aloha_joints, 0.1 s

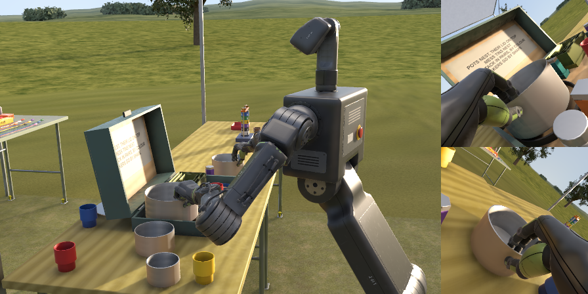R joints 61 60 -87 76 8 -37 93, 617 -484 72, 36 -16 -92, 84 -38 39, 7, tips 15 36 124, 24 58 126, 6 58 125, -10 40 66, -22 39 60. L joints 17 54 -54 121 -28 -33 78, 464 135 103, 57 -25 -78, -71 32 -62, 0, tips 14 -42 124, 23 -57 125, 4 -55 125, -10 -43 56, -22 -42 51. Torso joints 444. Base. Camera -430 1301 668, 52 -82 -24, -85 -53 -2
[0.304, 0.942, -0.951, 2.113, -0.491, -0.571, 1.357, 0.00, 0.014, -0.042, 0.124, 0.023, -0.057, 0.125, 0.004, -0.055, 0.125, -0.010, -0.043, 0.056, -0.022, -0.042, 0.051, 1.059, 1.050, -1.511, 1.320, 0.139, -0.645, 1.616, 0.07, 0.015, 0.036, 0.124, 0.024, 0.058, 0.126, 0.006, 0.058, 0.125, -0.010, 0.040, 0.066, -0.022, 0.039, 0.060, 0.444, 0.000, 0.000, 0.000]

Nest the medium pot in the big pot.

[0.257, 0.912, -0.920, 2.073, -0.545, -0.535, 1.367, 0.00, 0.017, -0.055, 0.119, 0.022, -0.048, 0.122, 0.005, -0.044, 0.119, -0.011, -0.043, 0.056, -0.022, -0.042, 0.051, 1.061, 1.050, -1.512, 1.320, 0.144, -0.645, 1.613, 0.00, 0.015, 0.040, 0.124, 0.024, 0.052, 0.126, 0.006, 0.053, 0.125, -0.010, 0.040, 0.066, -0.021, 0.039, 0.060, 0.444, 0.000, 0.000, 0.000]
